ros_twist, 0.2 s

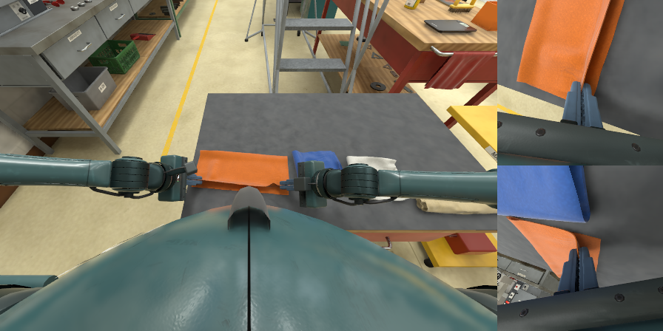R 369 -105 827, 39 53 -75, -88 -2 -48, 2. L 388 154 823, 44 -37 -82, -88 0 -47, 2. Base. Head 0 54. Camera 102 0 1299, 58 0 -81, 0 -100 0

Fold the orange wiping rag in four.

right_twist: {linear: {x: -0.013, y: -0.002, z: 0.001}, angular: {x: -0.06, y: 0.22, z: 0.02}}
right_gripper: {position: 0.017}
left_twist: {linear: {x: -0.010, y: -0.001, z: 0.003}, angular: {x: 0.04, y: 0.27, z: 0.02}}
left_gripper: {position: 0.017}
cmd_vel: {linear: {x: 0.000, y: 0.000}, angular: {z: 0.00}}
head: {pan: 0.00, tilt: 0.00}
